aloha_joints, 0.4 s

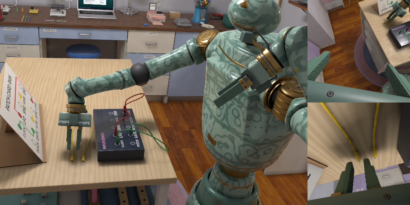R joints 66 20 -46 56 100 -86 -28, 648 -114 843, 18 54 -82, -95 32 1, 21. L joints 97 70 -26 135 -121 129 -26, 360 289 1227, 63 -27 -73, -62 -74 -26, 110. Torso joints 280. Base. Camera 838 908 1604, -38 -79 -48, -92 38 10
[1.697, 1.230, -0.447, 2.354, -2.119, 2.252, -0.449, 1.00, 1.145, 0.344, -0.799, 0.978, 1.738, -1.493, -0.486, 0.19, 0.280, 0.000, 0.000, 0.000]

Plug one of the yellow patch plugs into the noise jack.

[1.696, 1.230, -0.447, 2.354, -2.119, 2.251, -0.449, 1.00, 1.142, 0.342, -0.799, 0.977, 1.731, -1.487, -0.491, 0.19, 0.280, 0.000, 0.000, 0.000]
